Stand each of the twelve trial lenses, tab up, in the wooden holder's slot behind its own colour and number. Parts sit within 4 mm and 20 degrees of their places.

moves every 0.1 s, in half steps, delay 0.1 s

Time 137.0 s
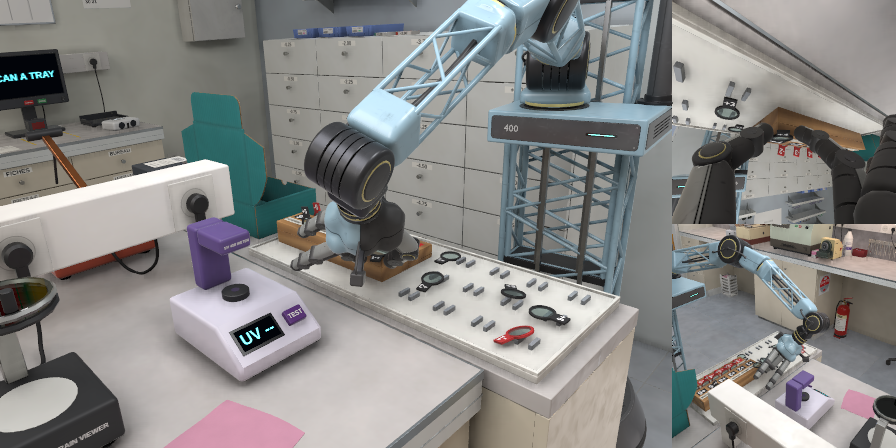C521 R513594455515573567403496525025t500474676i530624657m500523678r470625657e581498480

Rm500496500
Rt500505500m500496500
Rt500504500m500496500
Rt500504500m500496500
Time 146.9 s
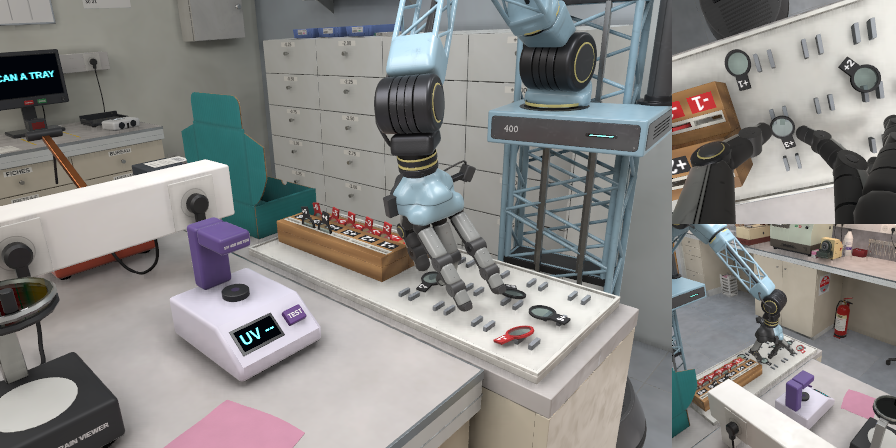C521 R536600455514598514542506410032t500471676i530624657m500527678r470624657e562454523

hold
hold
Rt500502500m500499500
Rt500505500m500496500
hold
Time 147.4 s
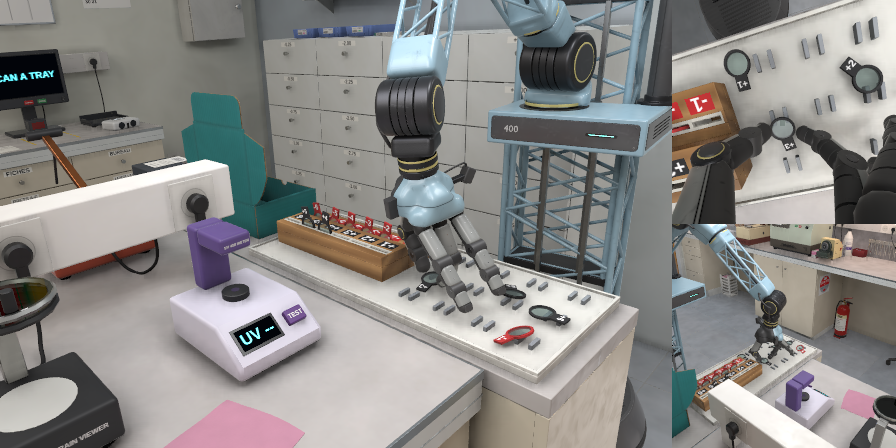C521 R536600455514598513542506410032t500471676i530624657m500527678r470624657e562455523

Rt500505500m500496500
Rt500505500m500496500
Rt500505500m500496500
Rt500505500m500496500
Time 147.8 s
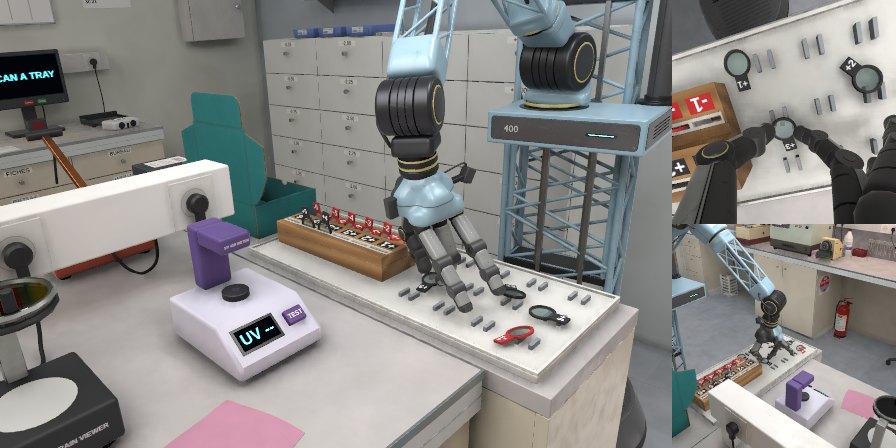C521 R536600455514598513542506410022t500477676i530624657m500523678r470624657e562455523

Rt500505500m500495500
Rt500505500m500495500
Rt500505500m500500499
Rt500505500m500501500
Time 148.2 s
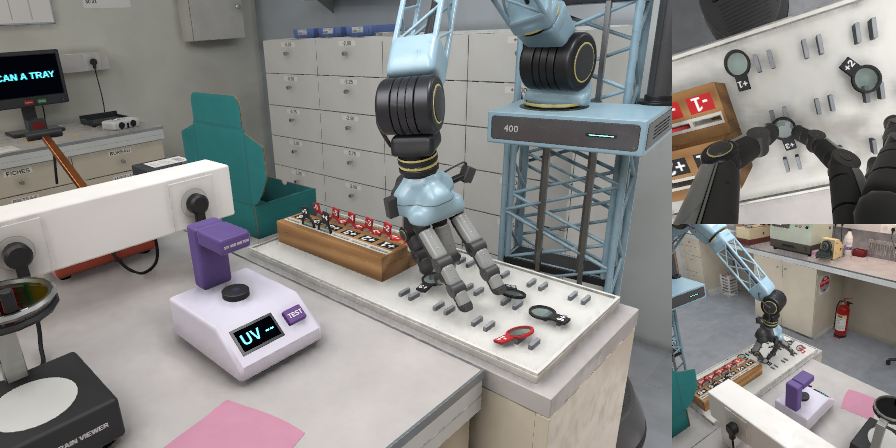C521 R536600455514598513542506410014t500482676i530624657m500520678r470624657e562454523

Rt500503499i500499501m500494498r500499501
Rt500506497i500495504m500487496r500493506
Rt500508496i500493506m500482494
Ri500492506r500492506
